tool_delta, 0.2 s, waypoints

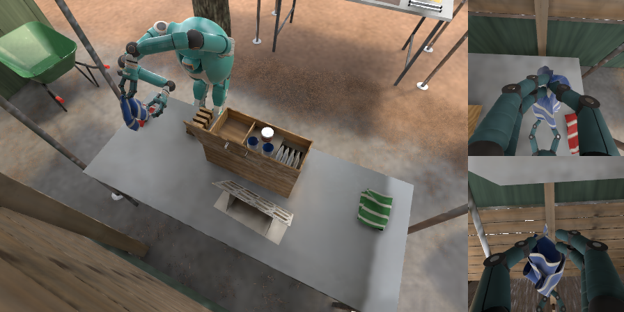R -561 1182 982, -42 9 -90, 91 0 -42, 29, tips 0 -24 146, 12 23 147, -12 23 147. L -593 938 899, -31 71 -63, -90 0 44, 0, tips 0 13 145, 12 -2 146, -12 -3 146. Base. Camera 1382, -3 87 49, 100 3 0

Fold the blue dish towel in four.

R500500500500500500501t500500500i500500500m500501500 L500500500t500484492i500511494m500512494 B500500500
